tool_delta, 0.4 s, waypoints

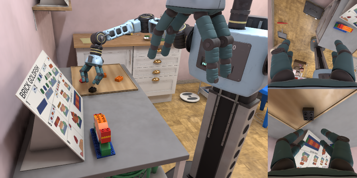R -205 424 923, -15 90 -41, 94 0 -34, 44, tips 18 -30 131, 19 30 131, -19 30 131, -19 -30 131. L 95 105 331, 0 100 0, -61 0 79, 112, tips 19 66 131, 19 -66 131, -19 -66 131, -19 66 131. Base. Camera 511, 2 45 89, 100 -4 0

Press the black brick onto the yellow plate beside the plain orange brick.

R523487505502501503499t500500500i500500500m500500500r500501500 L501500500500500500500 B500500500
